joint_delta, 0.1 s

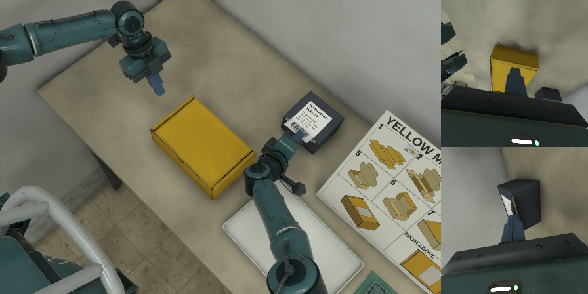R joints 86 3 -127 63 -165 45 29, 701 -10 91, 91 10 -40, -40 1 -91, 0. L joints 95 54 -105 75 117 -75 103, 527 314 144, -2 -37 -93, 100 -4 0, 0. Torso joints 448. Base. Camera 193 -181 1072, 32 27 -91, 69 -72 3

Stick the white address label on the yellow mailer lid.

R527500487515540491491499 L504501501502500496502500 T497
